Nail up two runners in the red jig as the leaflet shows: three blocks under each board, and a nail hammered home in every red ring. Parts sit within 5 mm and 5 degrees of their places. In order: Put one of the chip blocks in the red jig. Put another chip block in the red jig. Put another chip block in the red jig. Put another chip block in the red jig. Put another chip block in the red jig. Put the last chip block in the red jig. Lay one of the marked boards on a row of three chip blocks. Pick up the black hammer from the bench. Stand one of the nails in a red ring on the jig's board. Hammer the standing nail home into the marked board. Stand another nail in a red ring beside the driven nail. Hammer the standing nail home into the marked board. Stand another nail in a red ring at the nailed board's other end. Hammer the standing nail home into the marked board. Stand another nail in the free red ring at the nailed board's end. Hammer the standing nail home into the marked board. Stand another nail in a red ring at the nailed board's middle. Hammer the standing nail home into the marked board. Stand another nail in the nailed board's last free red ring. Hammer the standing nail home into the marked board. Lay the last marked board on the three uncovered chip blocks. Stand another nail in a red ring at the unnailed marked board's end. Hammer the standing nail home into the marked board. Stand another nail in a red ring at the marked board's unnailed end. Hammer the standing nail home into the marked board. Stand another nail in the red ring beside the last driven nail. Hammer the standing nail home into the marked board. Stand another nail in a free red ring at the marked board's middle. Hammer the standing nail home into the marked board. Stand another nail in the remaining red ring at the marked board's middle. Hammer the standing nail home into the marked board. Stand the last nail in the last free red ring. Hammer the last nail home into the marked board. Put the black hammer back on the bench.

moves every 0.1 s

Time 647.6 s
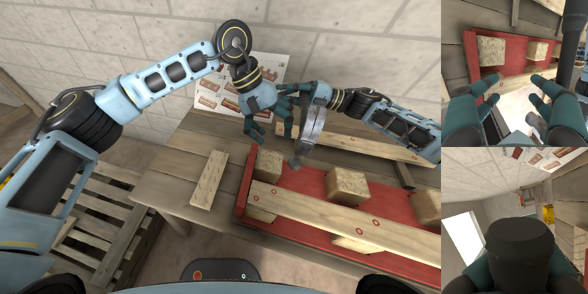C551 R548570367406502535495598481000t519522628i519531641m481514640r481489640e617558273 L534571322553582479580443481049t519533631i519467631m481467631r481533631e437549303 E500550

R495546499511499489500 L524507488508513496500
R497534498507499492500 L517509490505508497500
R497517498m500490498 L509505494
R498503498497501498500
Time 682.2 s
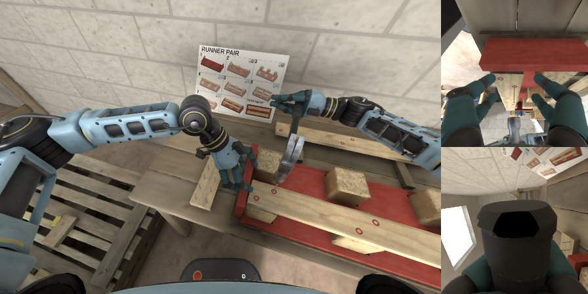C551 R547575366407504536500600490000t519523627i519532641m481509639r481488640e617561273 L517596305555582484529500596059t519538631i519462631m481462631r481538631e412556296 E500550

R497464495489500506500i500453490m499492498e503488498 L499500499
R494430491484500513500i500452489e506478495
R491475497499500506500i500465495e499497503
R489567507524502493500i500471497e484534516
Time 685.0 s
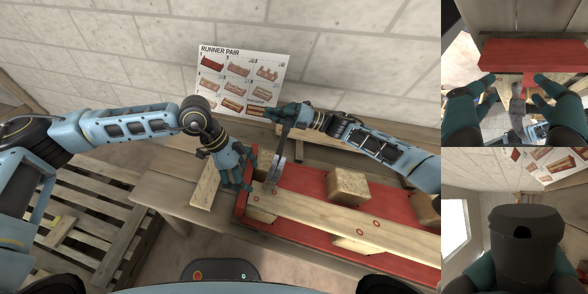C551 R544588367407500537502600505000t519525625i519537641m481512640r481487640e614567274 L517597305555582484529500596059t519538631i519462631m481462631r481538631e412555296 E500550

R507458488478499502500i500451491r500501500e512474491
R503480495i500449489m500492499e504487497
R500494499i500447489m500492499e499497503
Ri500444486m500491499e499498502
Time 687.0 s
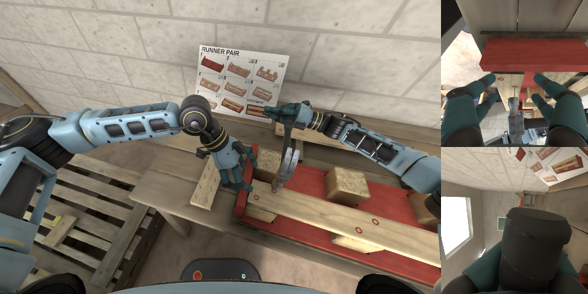C551 R544590369407495537500599512000t519525626i519536641m481508639r481488640e613569276 L517597306555582484529500596059t519538631i519462631m481462631r481538631e412556296 E500550

R501462495487500505500i500455492e510481494
R505387482465497514500i500453492m500502500e525450482
R503428488480499508500i500449490m500498499e516469488
R496536502511501495500i500462495m500493499e489517509
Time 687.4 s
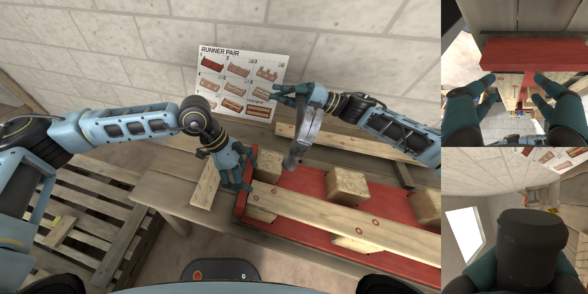C551 R545569366407495537491599491000t519525626i519535641m481512640r481488640e618560273 L517596306555582484529499596059t519538631i519462631m481462631r481538631e413556297 E500550

R493601512527503487500i500463495m500494499e474546521
R495582511522502490500i500461495m500499500e478538515
R500492499496501501500i500456493m500501500e503496498
R504398485469498512500i500454493m500501500e524454483
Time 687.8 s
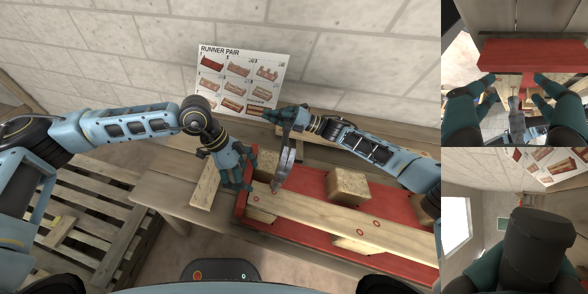C551 R544587368407496537497600505000t519526625i519537641m481511640r481487640e611570276 L517597305555582484529500596059t519538631i519462631m481462631r481538631e412556295 E500550

R504404484473498511500i500450491r500501500e522457483
R499502497502501499500i500453492m500496499e498502503
R494590510525503488500i500464496m500494499e476541520
R494593513526502488500i500461495m500496499e474544520
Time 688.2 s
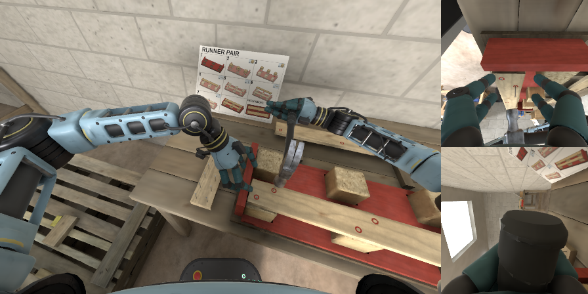C551 R544587369407496537499600508000t519525625i519537641m481512640r481488640e614566276 L517596306555582484529500596059t519538631i519462631m481462631r481538631e413556297 E500550

R498523503506501497500i500458494e494511504
R503424489476498509500i500454493e519465486
R505390481467498513500i500452491r500501500e525451483
R500472493493500503500i500449490m500498500r500501500e505488498
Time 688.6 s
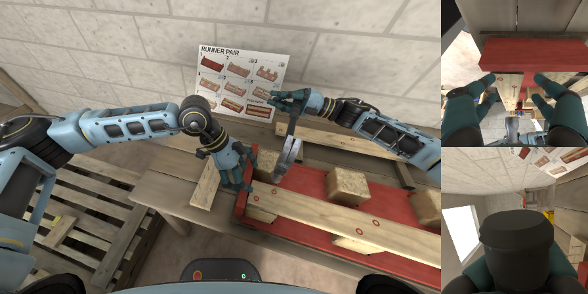C551 R545569366407495537491599490000t519525626i519535641m481516640r481487640e617562273 L517596305555582484529500596059t519538631i519462631m481462631r481538631e412556297 E500550

R494572507521502490500i500461495m500496500e479534518
R494600513528502487500i500458493m500496500e473545522
R497555507514501493500i500455492m500499500e485525510
R504487494489500500500i500451491e508488494
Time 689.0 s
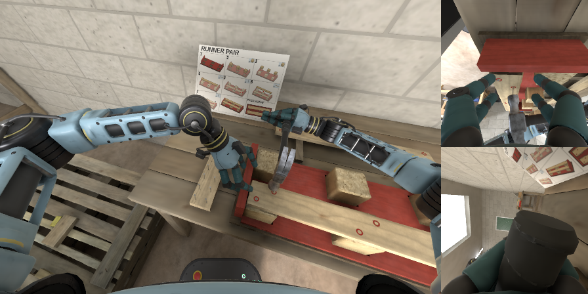C551 R544593369407496537501599511000t519525625i519536641m481511640r481486640e611571276 L517597305555582483529500596059t519538631i519462631m481462631r481538631e412556295 E500550

R508451485474500503500i500448489r500501500e520468486
R508453486477500503500i500447489m500501500r500502499e517470488
R504474493486500502500i500443486r500501500e507484495
Ri500442485m500495499r500502499e500495502
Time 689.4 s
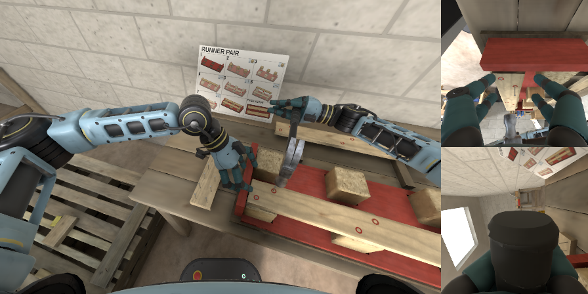C551 R546580366407502537498599490000t519525626i519535641m481518641r481488640e617562274 L517596306555582484529500596059t519538631i519462631m481462631r481538631e412556297 E500550

Ri500440483m500495499
Rm500492499
R498487497495500502500i500439482m500491498
R497449494489499508500i500440482m500490498
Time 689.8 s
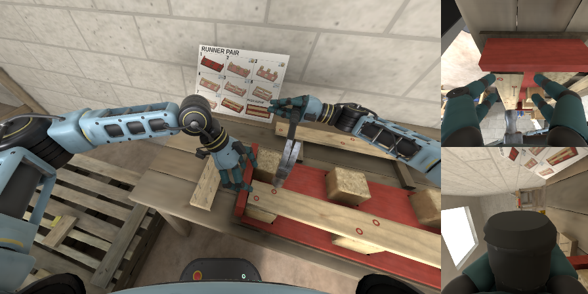C551 R546579366407501537497599490000t519524626i519534641m481517641r481490639e616562273 L517596305555582484529500596059t519538631i519462631m481462631r481538631e412556296 E500550

R495433494489499512500i500439481m500489498e505482497
R492501504509500502500i500440482m500486497e492510510
R490589513530503490500i500439481m500486497e474543523
R492608514531503487500i500440482m500492498e470551524
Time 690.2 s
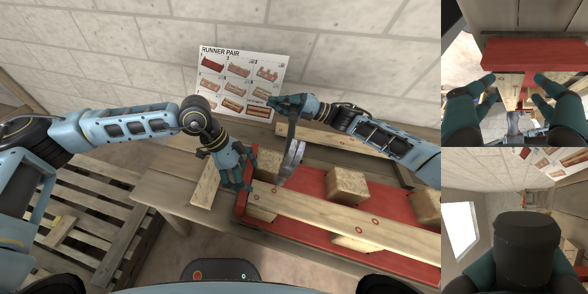C551 R544584369407495536497600507000t519524627i519533641m481506638r481490639e615564276 L517596306555582484529500596059t519538631i519462631m481462631r481538631e413556297 E500550

R496556506515502493500i500439481m500495499e484527512
R501453492484500505500i500440482m500501500e514478490
R505385481464497514500i500439481m500505501r500502500e528448479
R502440488483499507500i500440482m500504501r500501500e514473491
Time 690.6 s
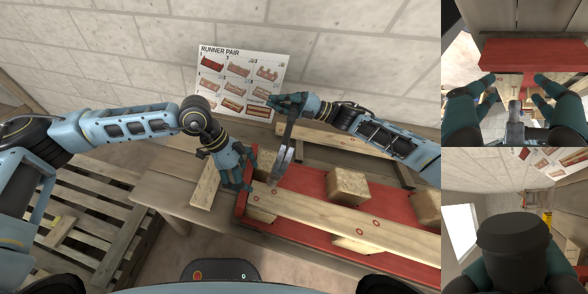C551 R545570366407494536491599493000t519523627i519532641m481515640r481490639e615563274 L517596305555582484529500596059t519538631i519462631m481462631r481538631e412555296 E500550

R496549504515501493500i500457491m500494499e484524513
R494602513528503487500i500458492m500497500e472545523
R496571510519502491500i500454490r500501500
R501471496490500504500i500451490r500500501
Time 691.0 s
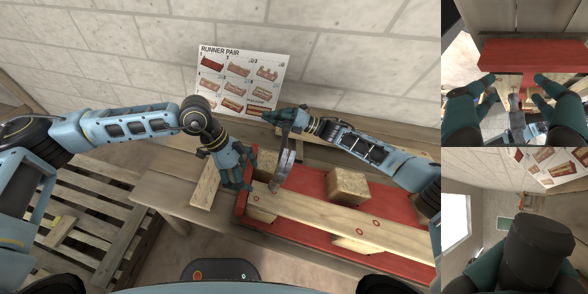C551 R544593369407495537500599514000t519524626i519535641m481510640r481489640e610571277 L517597305555582483529500596059t519538631i519462631m481462631r481538631e412556295 E500550

R504387482466497513500i500447488r500501500
R503421485478498509500i500446487r500501500e519466485
R497528501509501496500i500459493e489516510
R494599512527503487500m500495499e473545521
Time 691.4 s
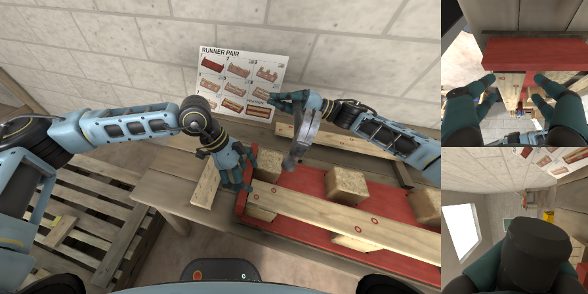C551 R545580369407495536496600503000t519524626i519535641m481511640r481489640e616563276 L517596306555582484529499596059t519538631i519462631m481462631r481538631e413556298 E500550

R495583512i500457493m500498500r500499500e476538519
R500493499497501501500i500452491r500500499e503496499
R504398484469498512500i500450490r500499500e526454481
R504405483473498511500i500446488r500501500e523458483
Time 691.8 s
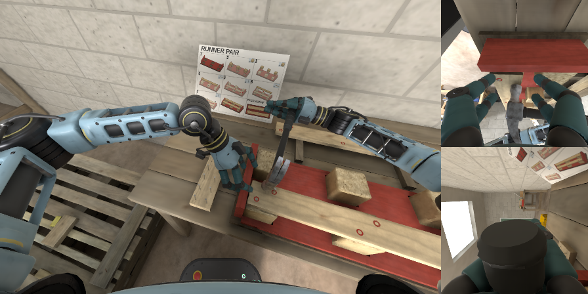C551 R545575367407494536493600498000t519523627i519534641m481521641r481489640e614565275 L517596305555582484529500596059t519538631i519462631m481462631r481538631e412555296 E500550

R498504497502500499500i500457493e496504504
R494591510525502488500i500469497m500490498e473543522
R494592513525502489500i500466496m500496499e473543520
R499515503503501498500i500462495m500499500e496507504
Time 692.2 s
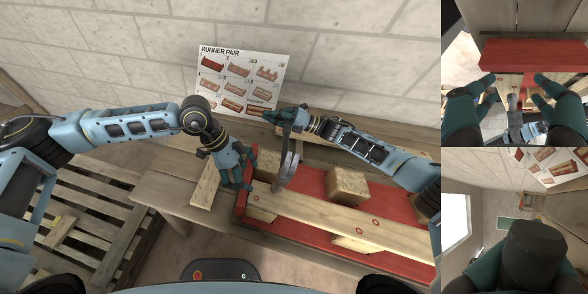C551 R544594369407495536500599514000t519526625i519538641m481509639r481489640e610571277 L517597305555582484529500596059t519538631i519462631m481462631r481538631e412556296 E500550

R503415488474499510500i500459495m500501500e523460484
R504394481470498512500i500454493e526452482
R500482494497500501500i500451492e503493498
R495579509522502490500i500460495m500491498e476537519
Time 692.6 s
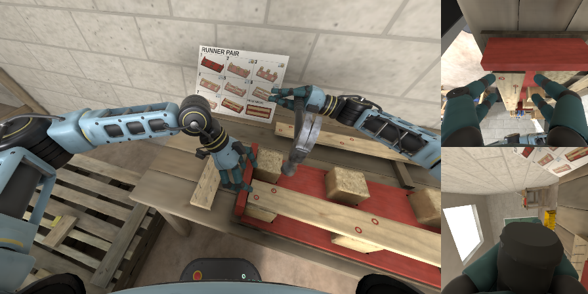C551 R545575368407495536494600498000t519526625i519537641m481513640r481489640e617561275 L517596306555582484529499596059t519538631i519462631m481462631r481538631e413556298 E500550

R494598514526503488500t500529467i500456493m500495499e472547522
R498549506511502494500i500454493m500499500e487522509
R505484493486501500500i500449491e511484493
R509453485473500503500i500448490e520468488
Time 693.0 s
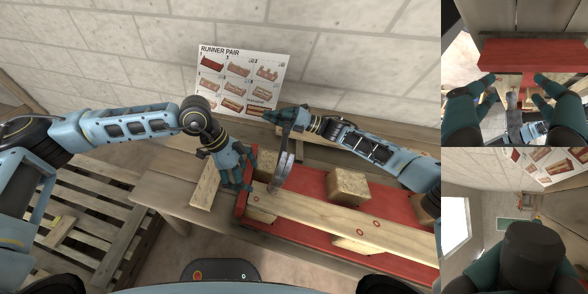C551 R545589368407498537500600504000t519525625i519536641m481511640r481489640e612569277 L517597305555582484529500596059t519538631i519462631m481462631r481538631e412556296 E500550

R508457488477500503500i500446489e515473491
R504478495487500502500i500443486e506486496
Ri500441484m500492498e500495502
Ri500439483m500492498
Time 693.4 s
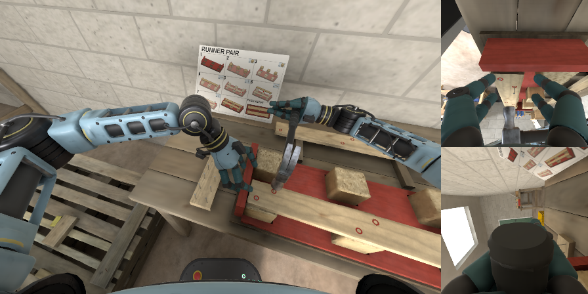C551 R547582367407501537498600491000t519524626i519534641m481517641r481489640e616563274 L517596305555582484529500596059t519538631i519462631m481462631r481538631e412556296 E500550

Ri500439482m500490498
R498483497494499503500m500491498
R498442495488499510500i500439481m500489498
R497433497491499512500t500531465m500488498
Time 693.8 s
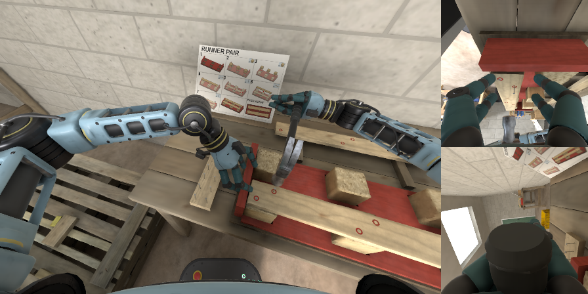C551 R546572367407497536492599488000t519523627i519533641m481514640r481489640e616561273 L517596305555582484529500596059t519538631i519462631m481462631r481538631e412556296 E500550

R494506507512501502500m500488498e489515513
R491591515531502490500m500493499e469546526
R493604514530503488500m500496499e468549525
R496546505512502495500i500441482e486521510
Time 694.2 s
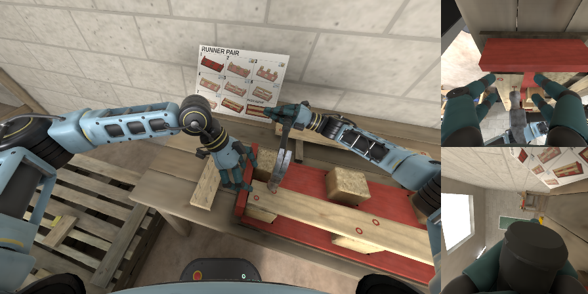C551 R544592371407492536497599516000t519524627i519533641m481506639r481489640e610570279 L517597305555582484529500596059t519538631i519462631m481462631r481538631e412556296 E500550

R502443491481500506500i500440481m500501500e518472489
R505386482465497513500m500504501e530447478
R502450490486499505500e512478494
R495558505517502493500i500460492m500498500e480529517
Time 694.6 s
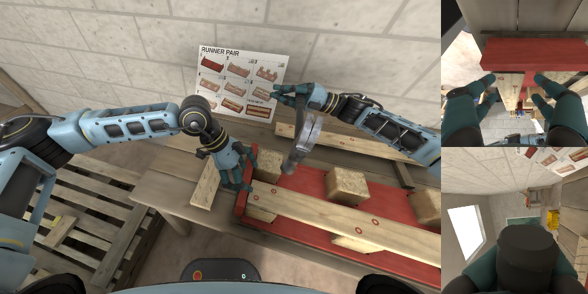C551 R546568368407492536489599494000t519523627i519532641m481513640r481489640e616560275 L517596305555582484529500596059t519538631i519462631m481462631r481538631e412556297 E500550

R493603513528503487500i500458492m500497500e469548524
R496564509517502492500i500454490e480531514
R501462495488500504500i500450489e512482493
R505384482465498514500i500446487e531447478
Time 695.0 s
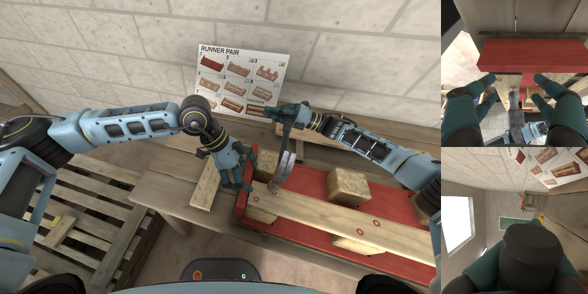C551 R545584370407493536495600506000t519524626i519535641m481512640r481489640e610570278 L517597305555582484529500596059t519538631i519462631m481462631r481538631e412555295 E500550

R503429486480499508500i500445486m500502500e519469487
R497539502512501495500i500455491m500496499e485521512
R493601512527502487500i500459493m500496499e468547526
R495580512522502490500i500456492m500497499e474537519
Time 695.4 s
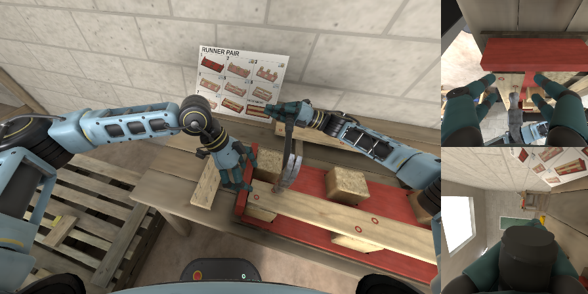C551 R545591371407493535497599514000t519525626i519535641m481514640r481489640e611569279 L517597306555582484529500596059t519538631i519462631m481462631r481538631e412556297 E500550

R501514500498501497500i500453491m500496499e499502502
R507464489476500501500i500449489e519472489
R508453487472500502500i500447488e521467487
R505470492483501501500i500444486e512478492
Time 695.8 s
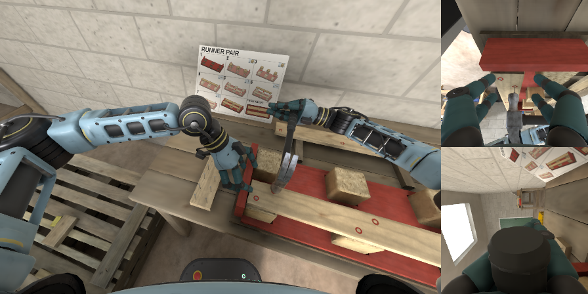C551 R547583369407500536497600494000t519525626i519535641m481516640r481489640e613565277 L517596305555582484529500596059t519538631i519462631m481462631r481538631e412556297 E500550

R501488498492501500500i500443485m500498500e503492500
Rt500530466i500441483e500497501
R500498500497500500500i500441484
R499496498i500441483m500493499
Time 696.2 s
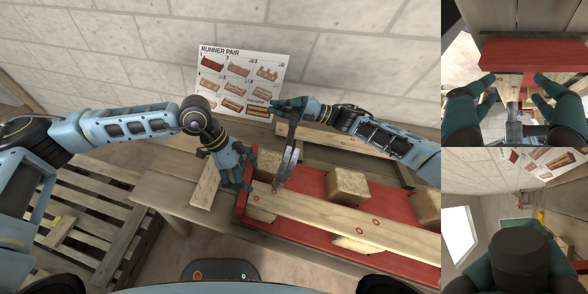C551 R547582369407500537498600493000t519524626i519534641m481520641r481489640e615563275 L517596305555582484529500596059t519538631i519462631m481462631r481538631e412556296 E500550

R498464494492500507500m500490499
R498423491487499515500i500440482m500489498e510478490
R495462496500500509500i500441482m500487498e502495499
R492556508524501495500i500440481e478533519
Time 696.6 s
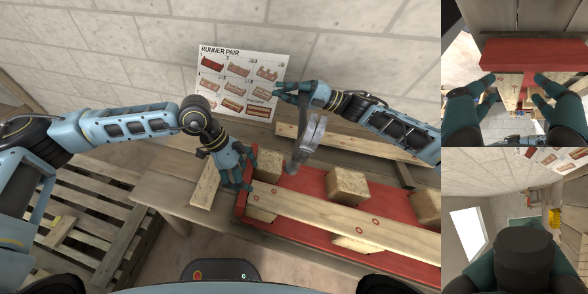C551 R547568368407491536488599493000t519524627i519533641m481512640r481489640e617559274 L517596305555582484529500596059t519538631i519462631m481462631r481538631e413556297 E500550

R491608513533503487500m500488498e465553529
R494585510524503490500i500440481m500490498e472542521
R498507499501501499500e498504503
R501436488480499507500m500501500e521471488
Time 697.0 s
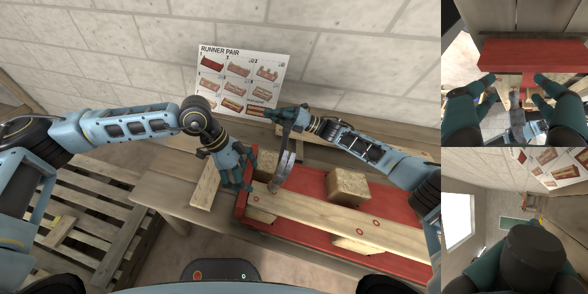C551 R545590370407491536495599513000t519523627i519533641m481503638r481488640e609572279 L517597305555582484529500596059t519538631i519462631m481462631r481538631e412556295 E500550

R504401483471498511500e528455481
R505401484470498512500m500504501e523457481
R501470495488499504500m500501500e505487498
R495569510519502491500e480531518
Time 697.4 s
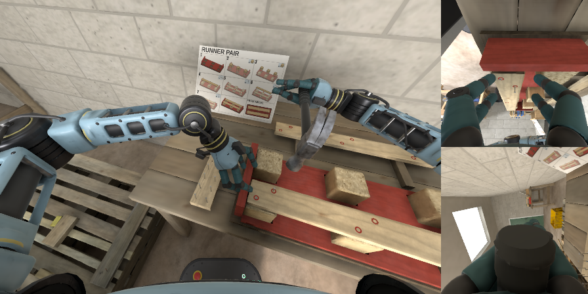C551 R547566368407490536487599492000t519523627i519532641m481514641r481489640e617559274 L517596306555582484529500596059t519538631i519462631m481462631r481538631e413556297 E500550

R492617516533503485500m500499500e465553528
R494591511526503488500e471542522
R497515500504502498500m500496499e495508505
R502441489482499507500m500497499e519473489
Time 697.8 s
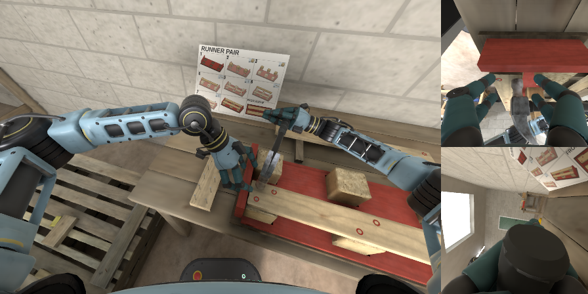C551 R545591370407491536496599515000t519523627i519532641m481513640r481489640e609572279 L517597305555582484529500596059t519538631i519462631m481462631r481538631e412555296 E500550

R504403483471498512500m500497499e528456481
R505399484469497512500e523456483
R501459494485499506500m500493499e508482494
R496558509515501492500m500493499e482526517
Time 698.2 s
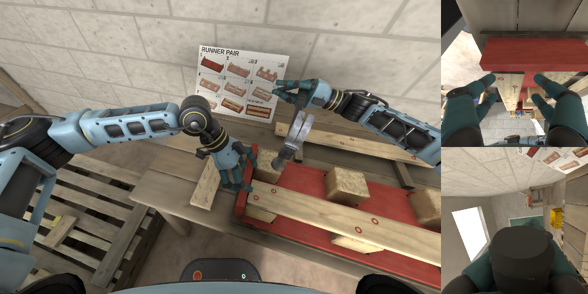C551 R547566368407490537486599491000t519523627i519532641m481516640r481489640e617559274 L517596306555582484529500596059t519538631i519462631m481462631r481538631e413556297 E500550

R493615515533503485500e465553530
R494596511528503488500m500495500e469545524
R497523500506502498500e493512505
R501446489483499506500m500496499e518475490
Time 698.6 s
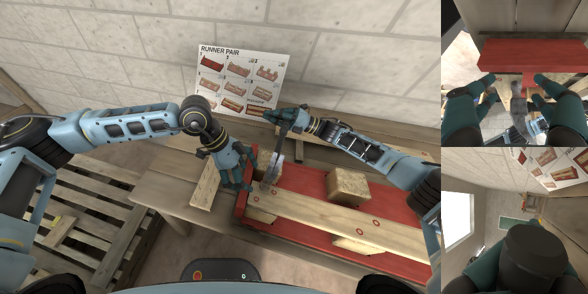C551 R545591370407490536496599516000t519523627i519532641m481511640r481489640e608572279 L517597305555582484529500596059t519538631i519462631m481462631r481538631e412556295 E500550

R504404484471498511500m500498500e528456482
R505398484469497512500m500499500e524455482
R502450493482499507500m500495499e510479492
R496549507512501494500m500491498e485521515
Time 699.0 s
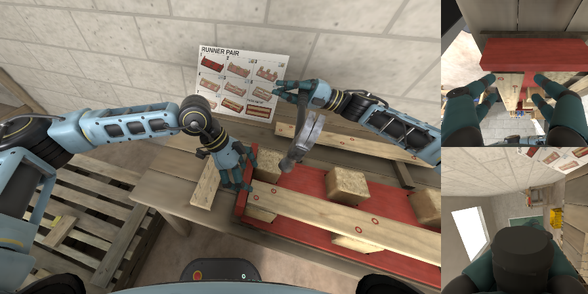C551 R547566368407491537486599491000t519523627i519532641m481516641r481489640e617559274 L517596306555582484529500596059t519538631i519462631m481462631r481538631e413556297 E500550

R493612515532503486500m500491498e466551528
R493599512529503488500m500492498e468547524
R496532502509502496500e489517508
R501453491486500505500m500498500e516480490
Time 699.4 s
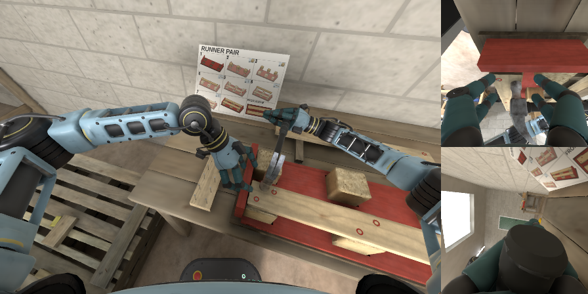C551 R545592371407491536496599516000t519523627i519532641m481508639r481489640e608572279 L517597305555582484529500596059t519538631i519462631m481462631r481538631e412556295 E500550

R504407484472498511500m500501501e528458481
R505398484469497513500e525455481
R502441491480498508500i500454489m500495499e511475493
R497538506509501495500i500451488m500492499e488517512
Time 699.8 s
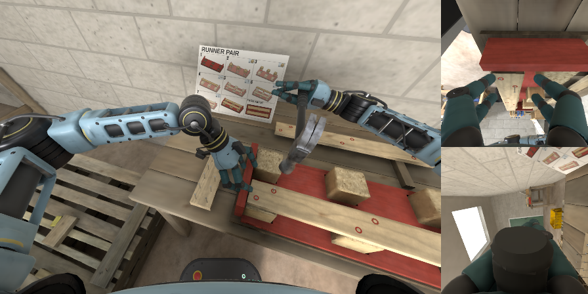C551 R547565368407490536486599491000t519523627i519533641m481516641r481489640e617559274 L517596306555582484529500596059t519538631i519462631m481462631r481538631e412556297 E500550

R493608515531503486500i500449487m500492498e466551529
R493603513530503487500i500446485e467547525
R497547504510502493500i500444484m500494498
R503485494484501499500i500441482
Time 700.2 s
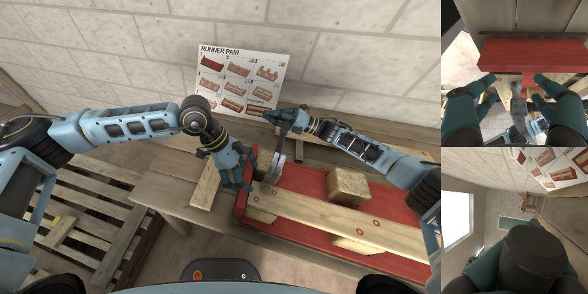C551 R545594371407492536498599516000t519523627i519533641m481508639r481489640e608572279 L517597305555582484529500596059t519538631i519462631m481462631r481538631e412556295 E500550

R508456489469500501500m500501501
R507461491474500502500i500440481m500501501
Ri500441481m500501500
Ri500440481m500494499
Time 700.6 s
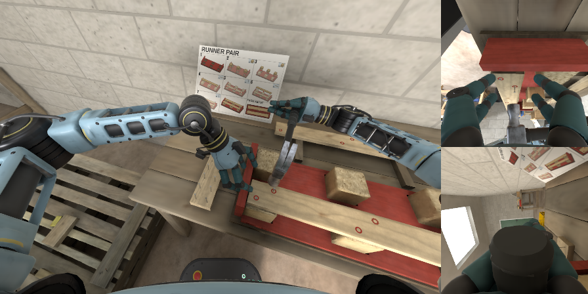C551 R548583370407500537497600492000t519523627i519532641m481516641r481489640e614563277 L517596306555582484529500596059t519538631i519462631m481462631r481538631e412556297 E500550

Ri500441481m500494499
Rm500490499
R499482495494499503500m500488498
R501439488488499510500m500487498
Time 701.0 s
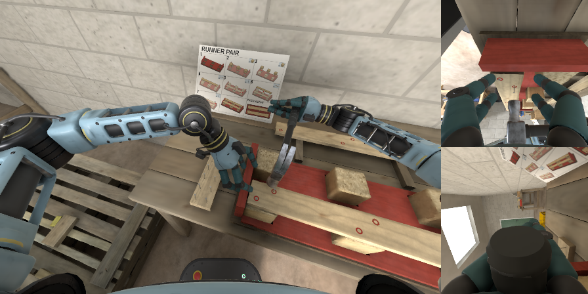C551 R548582369407499537496600493000t519523627i519532641m481519641r481489640e614563276 L517596305555582484529500596059t519538631i519462631m481462631r481538631e412556296 E500550

R500429485491499513500m500489498
R496504495512500502500m500489498e496510503
R492588507532502490500m500488498e472544525
R492602512530503488500m500490498e469547526
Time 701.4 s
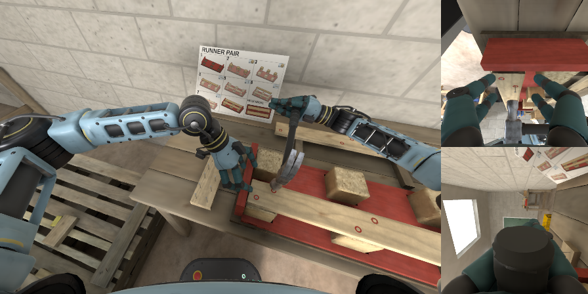C551 R547585369407491536495599512000t519523627i519532641m481509639r481489640e614565277 L517596306555582484529500596059t519538631i519462631m481462631r481538631e413556297 E500550

R496550506513502494500m500492498e484524513
R500468494489500503500i500440481m500498499e511485494
R504414486474498509500i500441481m500505501e525461482
R505397484469497512500i500440481e524455482
